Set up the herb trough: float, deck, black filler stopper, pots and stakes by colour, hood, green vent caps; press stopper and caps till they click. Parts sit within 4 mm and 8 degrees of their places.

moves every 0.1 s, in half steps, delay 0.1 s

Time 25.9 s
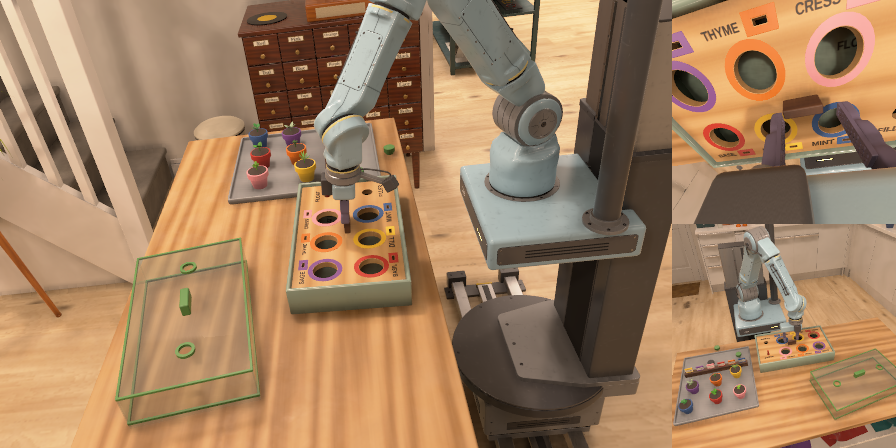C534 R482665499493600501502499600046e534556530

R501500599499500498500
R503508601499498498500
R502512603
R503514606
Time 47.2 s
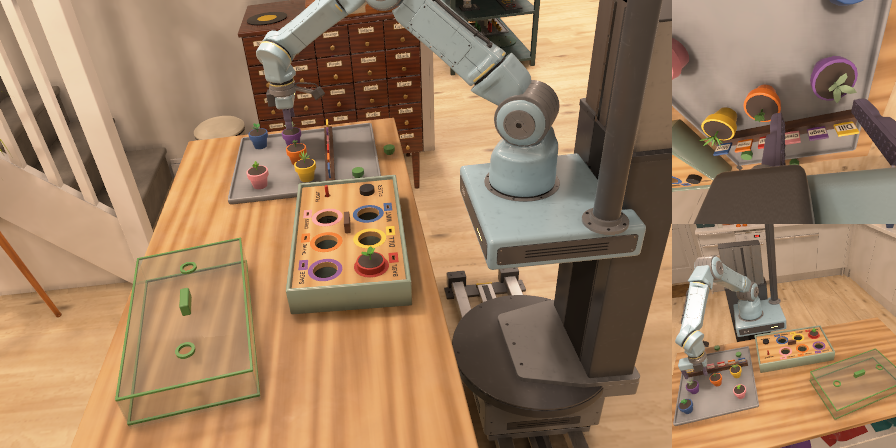C534 R447665610500600500502500600068e516578584

R492510525
hold
hold
hold
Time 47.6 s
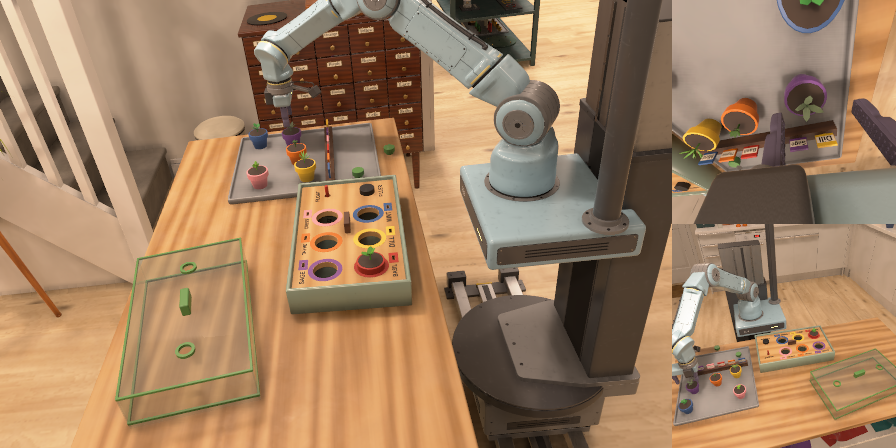C534 R445667617500600500502500600068e514583588

hold
R503520497
R504538495e497514511
R503540497e494516513
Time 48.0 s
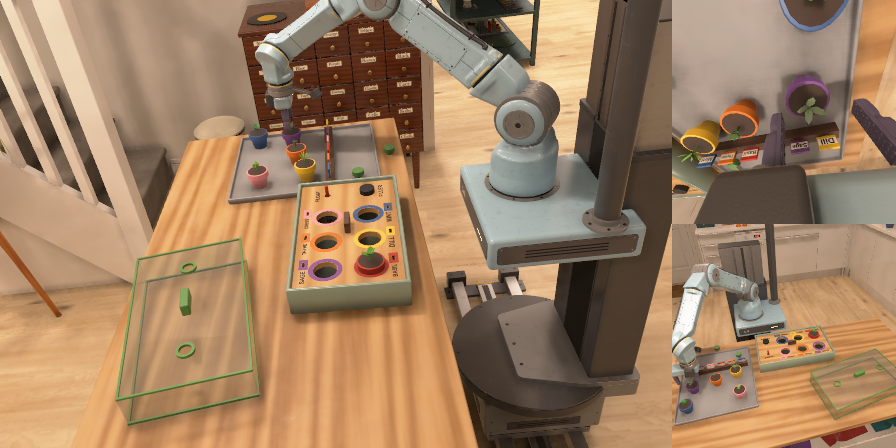C534 R446670616500600500502500600068e514583588

R504534501
R503528503
R501520504
R501510504
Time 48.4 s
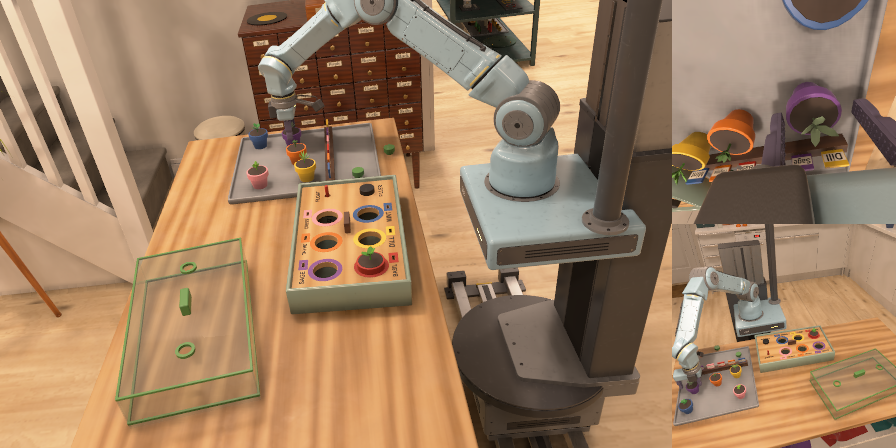C534 R446677616500600500502500600068e513586590

hold
R500500500
R500500500498500499483
hold
